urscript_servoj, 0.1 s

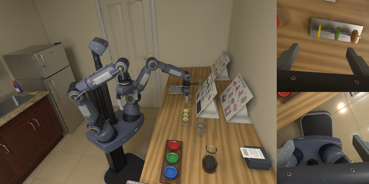R joints -29 13 13 66 -19 114 35, 359 -115 505, 0 0 -100, 0 -100 0, 110. L joints 16 24 -30 83 -3 62 -14, 397 530 186, 0 0 -100, 48 -88 0, 89. Torso joints 569. Base. Camera 952 -629 991, -62 62 -48, 75 64 -13
servoj([-0.4981, 0.2210, 0.2245, 1.1552, -0.3381, 1.9877, 0.6188]) # right
rq_move(0) # right
servoj([0.2863, 0.4179, -0.5319, 1.4499, -0.0543, 1.0822, -0.2358]) # left
rq_move(48) # left
set_torso([0.569])
set_base([0.000, 0.000, 0.0000])

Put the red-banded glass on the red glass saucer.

servoj([0.4286, 0.4602, -0.5251, 1.3059, 0.0046, 1.1542, -0.3724]) # left
